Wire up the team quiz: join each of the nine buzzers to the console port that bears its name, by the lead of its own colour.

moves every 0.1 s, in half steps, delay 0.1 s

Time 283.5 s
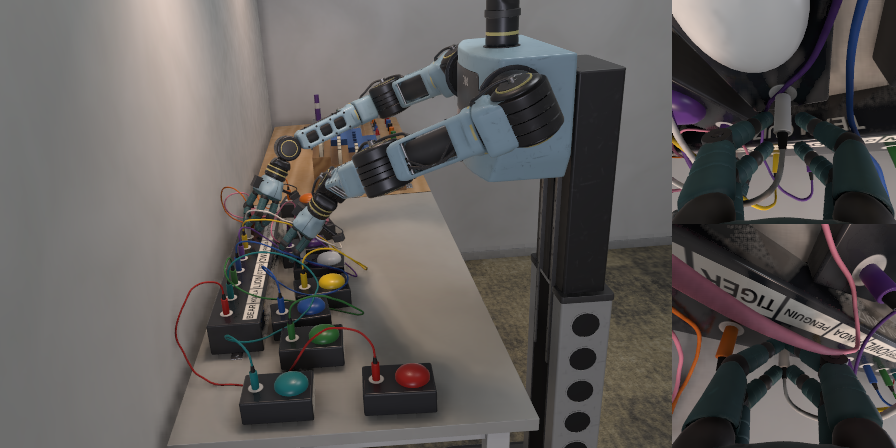C523 R435656625452583470552499415000t519495631i519506632m481509631r481491631e532586658 L461663593442580518470500405022t519519631i519481631m481480631r481519631e518590517

L502506500
L506506498e498496500
L517504493
L529504490
L537502487
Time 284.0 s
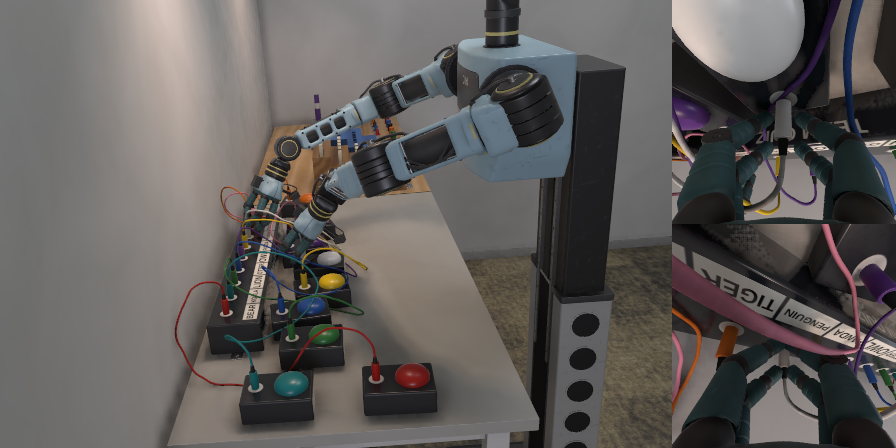C523 R435656625452583470552499415000t519495631i519506632m481509631r481491631e532586658 L463664593443580519468500405022t519519631i519481631m481480631r481519631e517590516

L537500485
L525498490
L510492495
L506484498
L508476497498500498500t500499500i500502500m500501500r500499500
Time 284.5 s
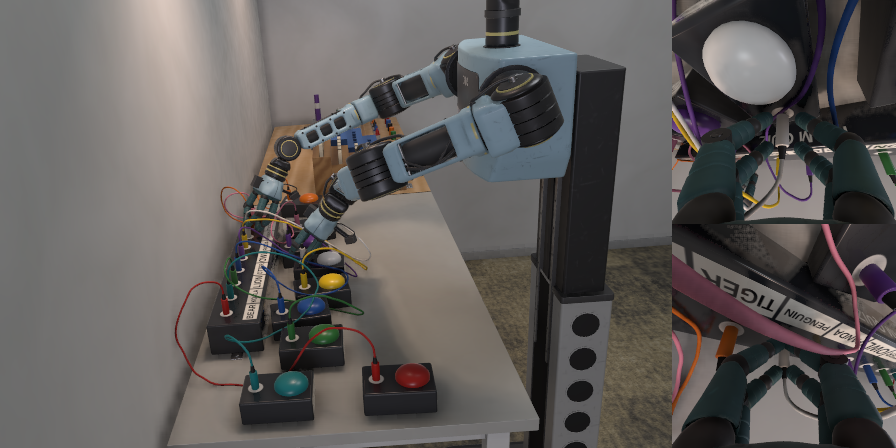C523 R435656625452583470552499415000t519495631i519506632m481509631r481491631e532586658 L469663591443580519468500405022t519519631i519481631m481480631r481519631e515590511

L517474493497500492500t500496499i500507498m500506498r500493498
L521478493495500486500t500499500i500501500m500501500r500499500
L516488495m500501500
L508496497498500494500m500499501r500502501
L502500498
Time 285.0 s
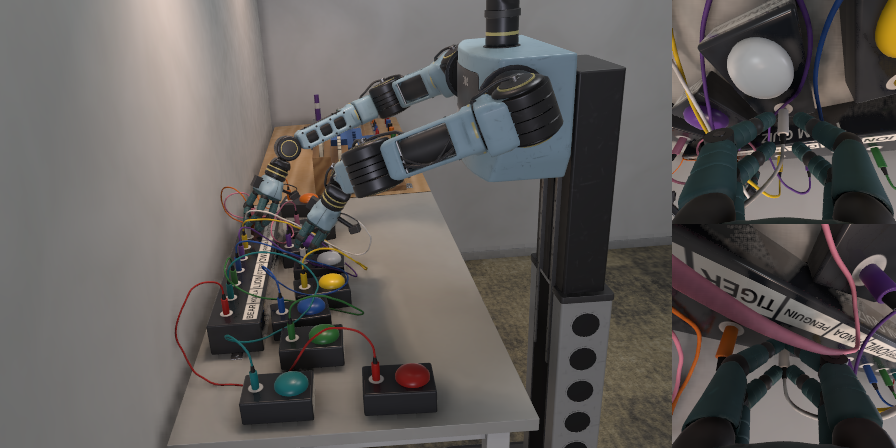C523 R435656625452583470552499415000t519495631i519506632m481509631r481491631e532586658 L473658590448584517468500405018t519517631i519483631m481483631r481517631e513587509

hold
hold
hold
R504508500t500506497i500489495m500489496r500510497 L500500496500514500500
R506496500t500501498i500495496m500494497r500505498 L499500492500530498500
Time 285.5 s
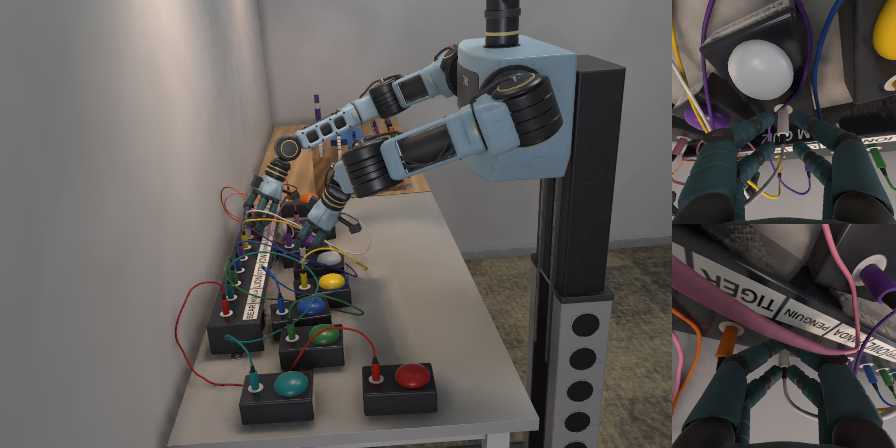C523 R435656625452583470552499415000t519495631i519506632m481509631r481491631e532586658 L473658590449584518467500405019t519518631i519483631m481482631r481518631e513587509

R514476507t500489500i500509499m500507500r500493500 L499500490500540498500
R527454514t500487500i500513499m500510500r500490500 L501500488500540498500e486484465
R547426521m500510500r500490500 L503500488500540500500
R564408527t500496500i500506500m500506500r500496500 L505500490500540500500
R578406528t500488500i500513500m500513500r500487500 L503502490498542498500
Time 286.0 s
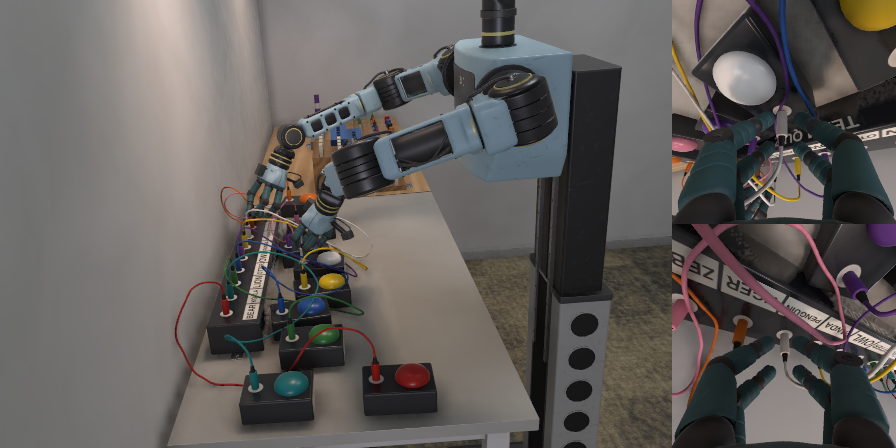C523 R440647628454584471552499414019t519482631i519517631m481519631r481482631e536581663 L472659588457585531441500419019t519518631i519482631m481482631r481518631e510584501

R584414526t500487500i500513500r500488500 L499504490498542498500t500499500i500501500r500499500
R587432518 L495504490498542498500
R581450512r500495500 L495504492498542498500
R568468505 L497504492496540498500
R548482501 L495506492496540498500
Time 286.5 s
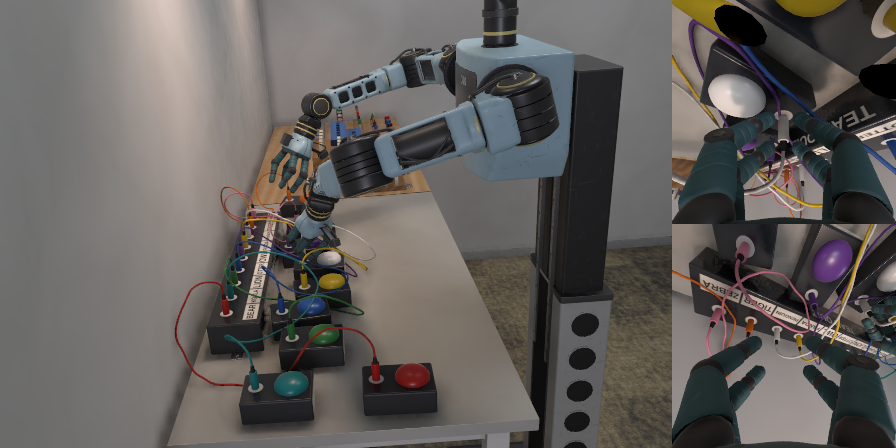C523 R458631633453584471552499414044t519469631i519530631m481530631r481470631e554570673 L472660587471586542418500443017t519517631i519483631m481482631r481517631e509582497

R526492498 L494506494496542498500
L492506493496542498500
L492506495494542498500
L494508496494538500500
L498512498492526499500
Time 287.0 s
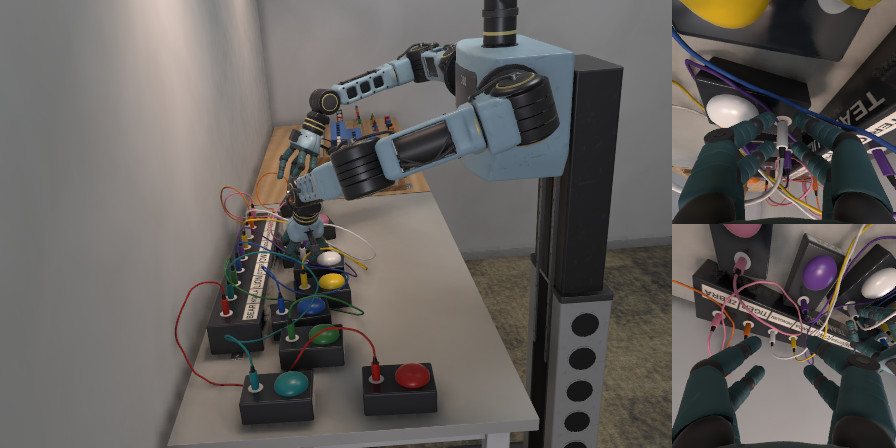C523 R463630633454584471552499415045t519469631i519531631m481530631r481470631e559567675 L470662586487588545404500472017t519517631i519483631m481482631r481517631e509583497

R504498498 L504516498490514499500
L504514498492504499500
L504508498494498500500
L504504498498492500500
L504502498500484500500i500499500
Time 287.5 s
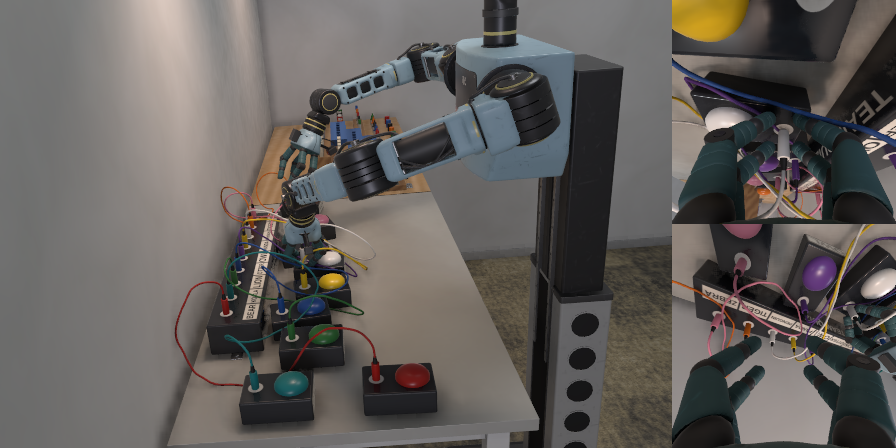C523 R463629633454584470552498415045t519469631i519531631m481530631r481470631e559567675 L470664586491591541402500480017t519517631i519484631m481482631r481517631e511585501

L508502499500474500500e496488504
L510502501500468500500e493482508
L512502501500464500500e496484506
L512502501500462500500t501499500i500498501
L512502501500464498500
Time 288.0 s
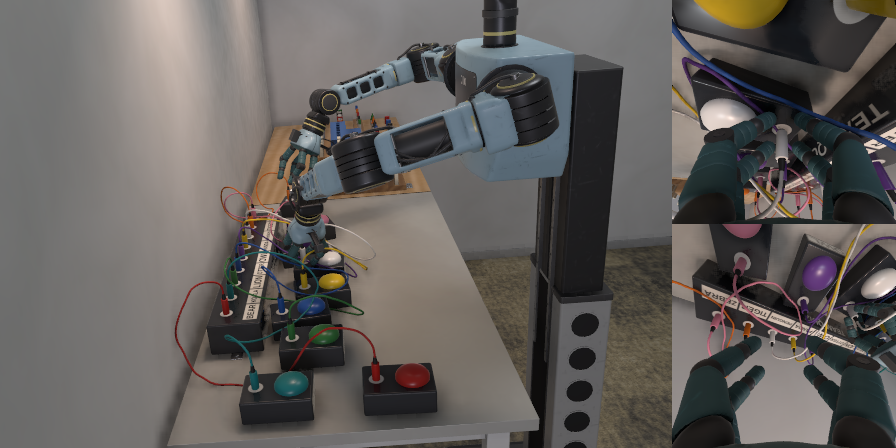C523 R463630633454584470552498415045t519469631i519531631m481530631r481470631e559567675 L471664586482591538409499459018t518518631i519484631m481482631r481517631e510582502

L510502501500470498500i500497501
L510502501502480498500t501497499
L508502501502490500500
Lt501497499
hold
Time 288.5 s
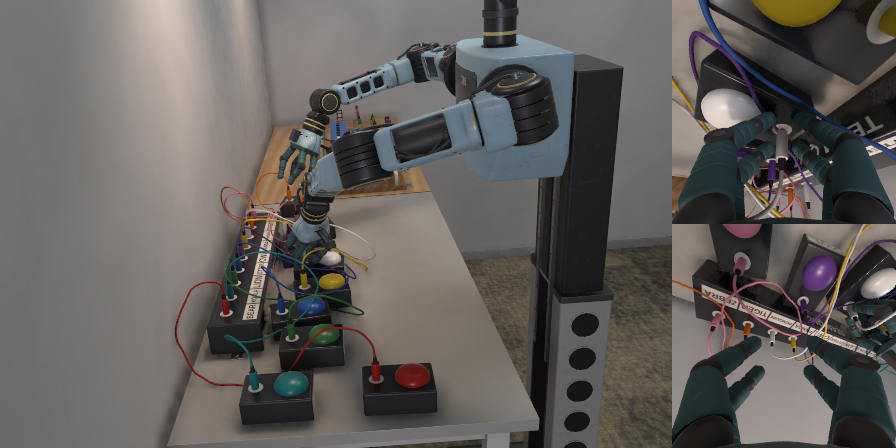C523 R463630633454584470552498415045t519469631i519531631m481530631r481470631e559567675 L472664587476591534417500444018t519518631i519484631m481482631r481517631e509581503

L504502498t500497500i500497501
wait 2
R502498500 Li500497501
hold
R502500500
Li500497501
Lt500499499
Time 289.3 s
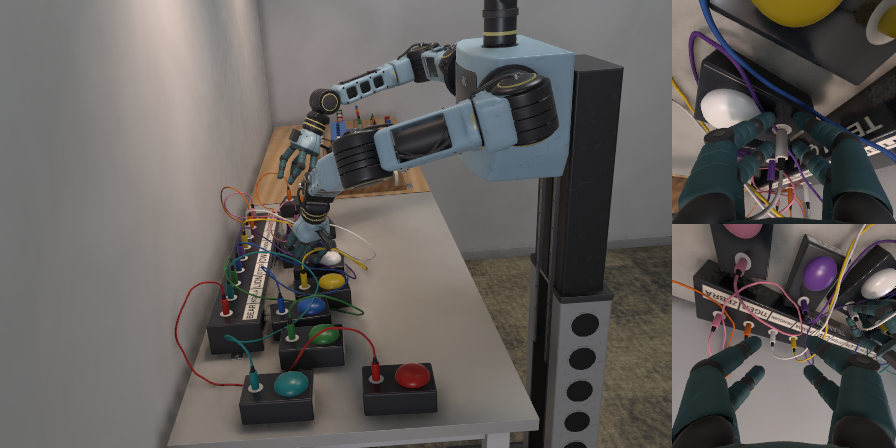C523 R463630634454584471552498415045t519469631i519531631m481530631r481470631e559567675 L472664587476591534417500444017t519517631i519483631m481482631r481517631e509581503

Li500496501
hold
L504500500500498500500i500496501m500501500
L502500502498494498500t500501501
L502498504498488498500t500499499i500503499m500505498r500495498
L504498504500484500500t500490496i500516494m500517493r500482493
L504498504502482502500t500480491i500530484m500530484r500469483
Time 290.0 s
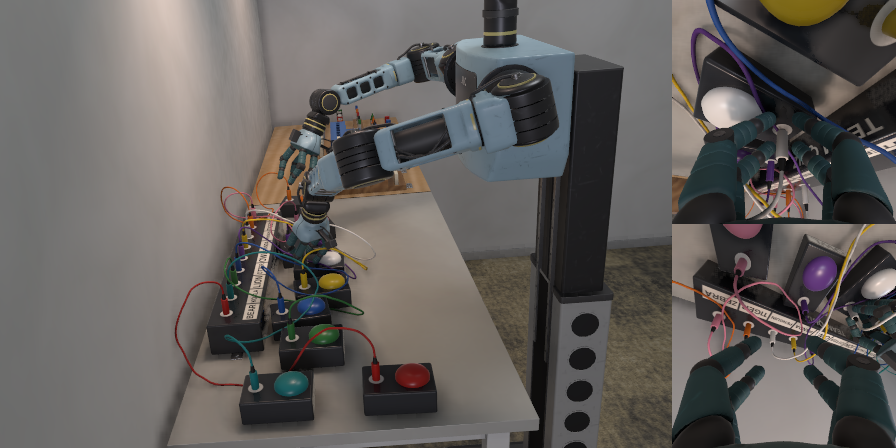C523 R463630634454584471552499415045t519469631i519531631m481530631r481470631e559567675 L472664587476592533419500441015t519516631i519484631m481484631r481516631e510581504

L504498500500484502500t500475486i500536474m500538473r500463473
L504498498500488500500t500479487i500530477m500539471r500461471
L502498498t500480488m500539471
L502500498502498502500
L502502496504500504500
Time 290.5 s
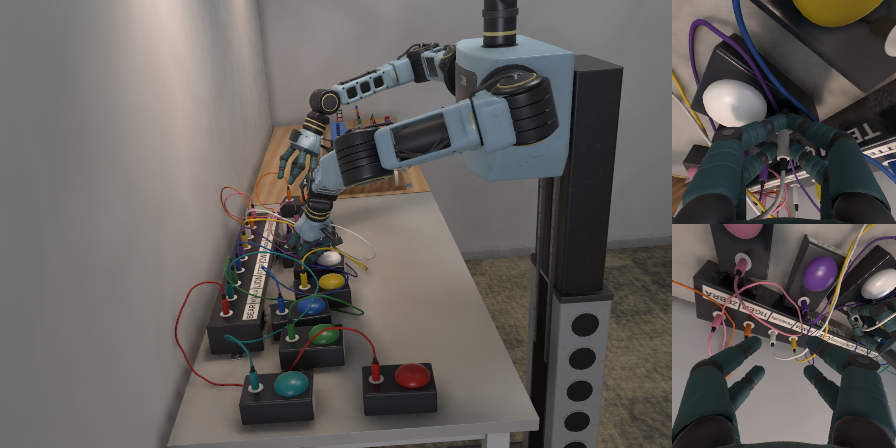C523 R463630634454584470552498415045t519469631i519531631m481530631r481470631e559567675 L472665588473591530426500433000t519507627i519497626m481488630r481511629e510581506

L504504496508500507500
L504504494509500509500
L504504494511500509500
L504504494511500509500e497500486
L504504494511500509500
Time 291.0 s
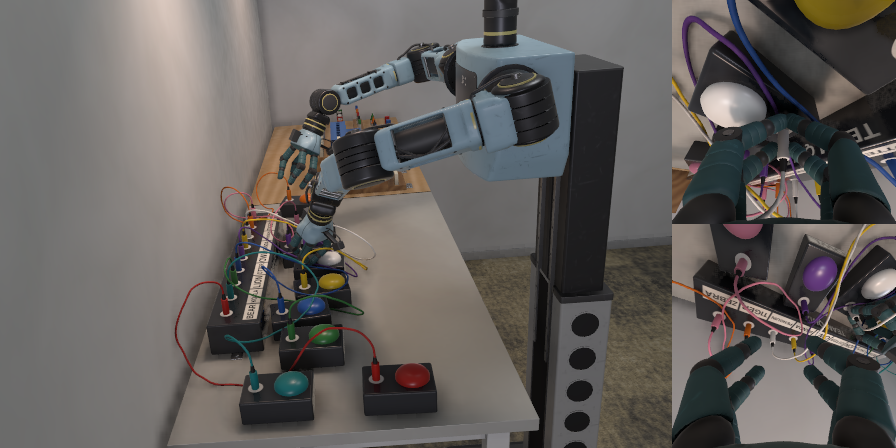C523 R463630634454584470552498415045t519469631i519531631m481530631r481470631e559567675 L472665588468588535426500433000t519507627i519497626m481488630r481511629e510581503

L506504494509500509500
L506504496508500507500
L504504496508500507500
L504506496
L504506496
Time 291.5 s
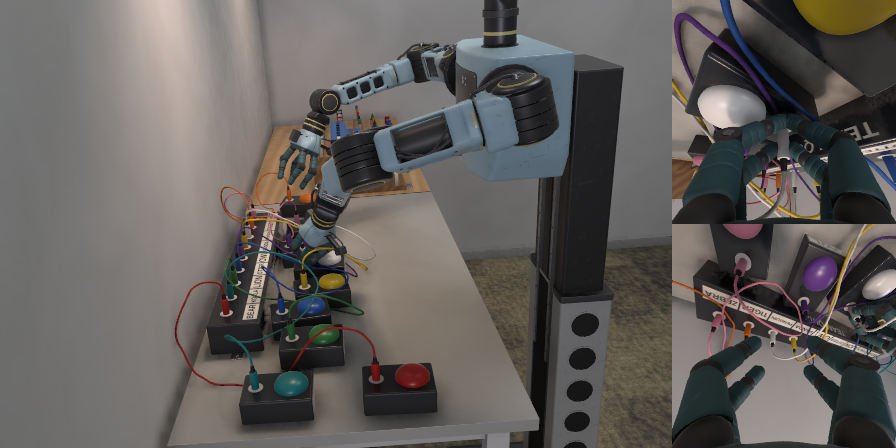C523 R463630634454584470552498415045t519469631i519531631m481530631r481470631e559567675 L472665587463584540426500433000t519506627i519497626m481488630r481511630e509581500

L502504498500500500500
L500502500494500496500
L500500500491500491500
L500498500491500491500
L500496498493500491500
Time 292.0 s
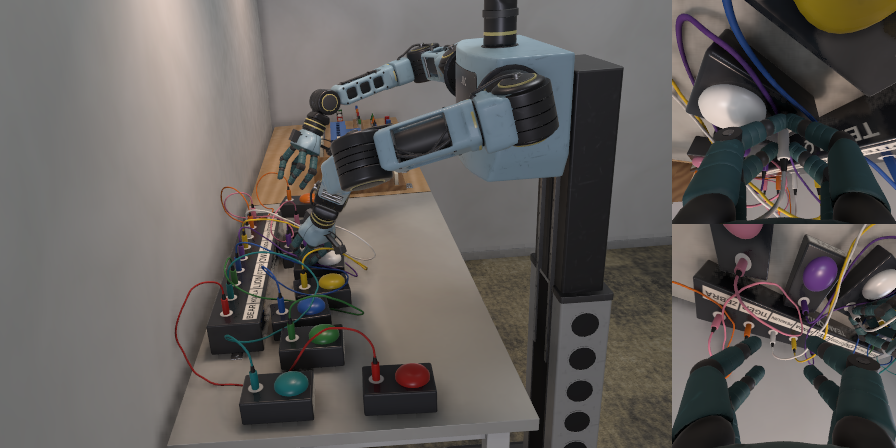C523 R463630634454584470552498415045t519469631i519531631m481530631r481470631e559567675 L472665587465586538426500433000t519506627i519497626m481488630r481511630e509581501

R502496496
hold
hold
hold
L504498498
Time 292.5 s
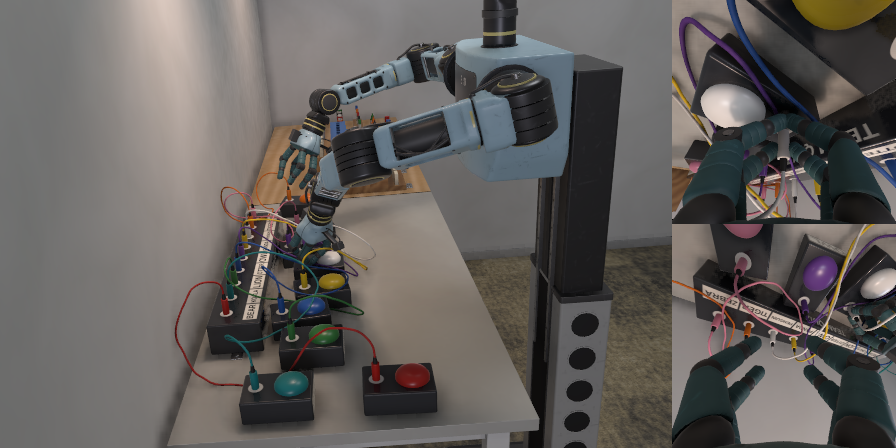C523 R463630634454584470552498415045t519469631i519531631m481530631r481470631e559567675 L472665587469588535426500433000t519507627i519497626m481488630r481511630e509580503

hold
hold
hold
hold
hold
hold
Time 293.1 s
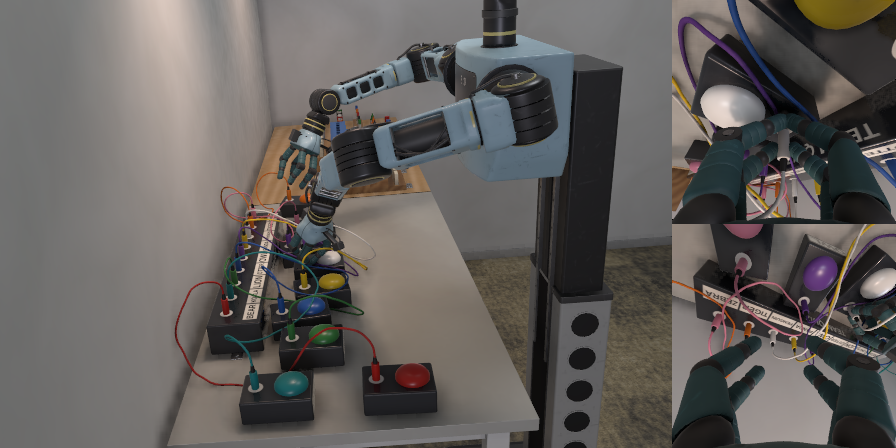C523 R463630634454584470552498415045t519469631i519531631m481530631r481470631e559567675 L472665588469588535426500433000t519507627i519497626m481488630r481511630e509580503

hold
hold
hold
hold
hold
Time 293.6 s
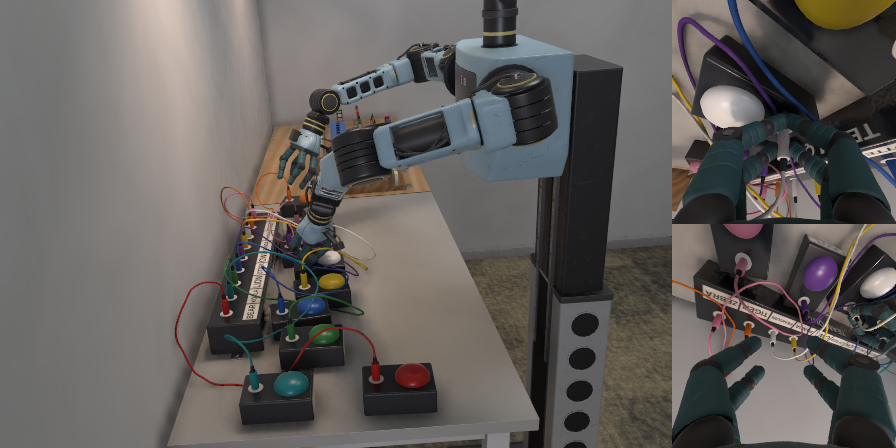C523 R463630634454584470552498415045t519469631i519531631m481530631r481470631e559567675 L472665588469588535426500433000t519507627i519497626m481488630r481511630e509580503

hold
hold
hold
hold
hold
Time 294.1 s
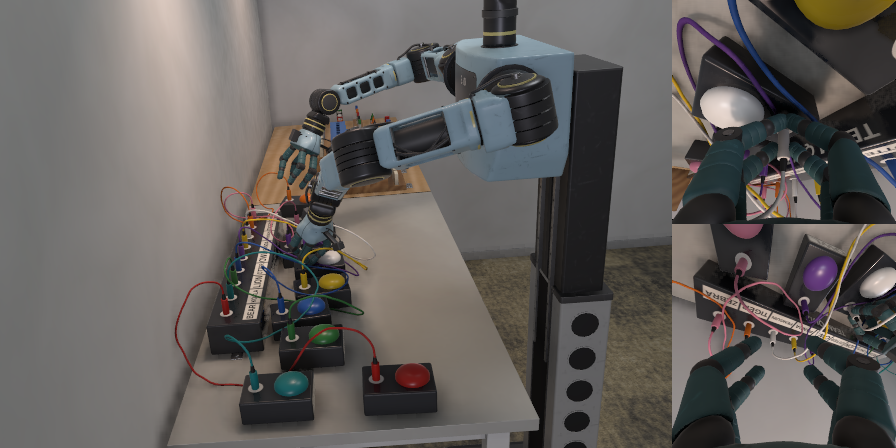C523 R463630634454584470552498415045t519469631i519531631m481530631r481470631e559567675 L472665588469588535426500433000t519507627i519497626m481488630r481511630e509580503

hold
hold
hold
hold
hold
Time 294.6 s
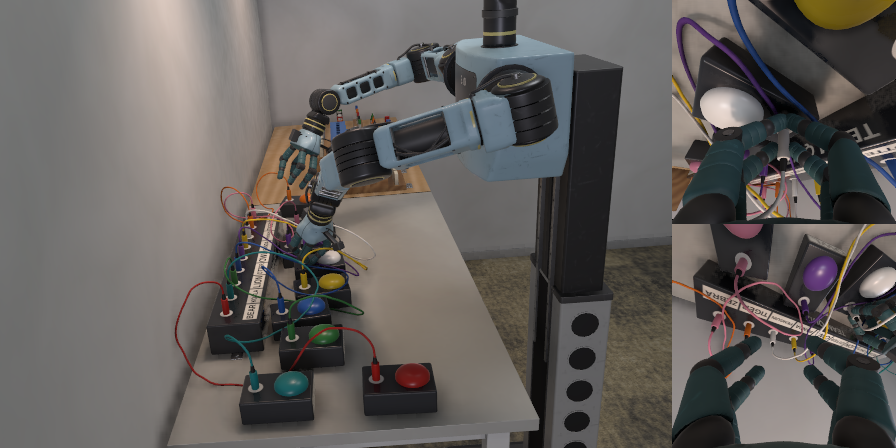C523 R463630634454584470552498415045t519469631i519531631m481530631r481470631e559567675 L472665588469588535426500433000t519507627i519497626m481488630r481511630e509580503

hold
hold
hold
hold
hold
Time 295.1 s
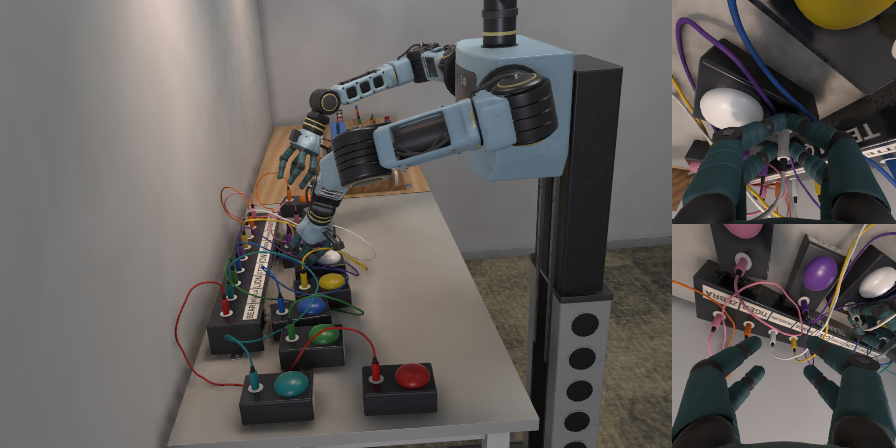C523 R463630634454584470552498415045t519469631i519531631m481530631r481470631e559567675 L472665588469588535426500433000t519507627i519497626m481488630r481511630e509580503

hold
hold
hold
hold
hold
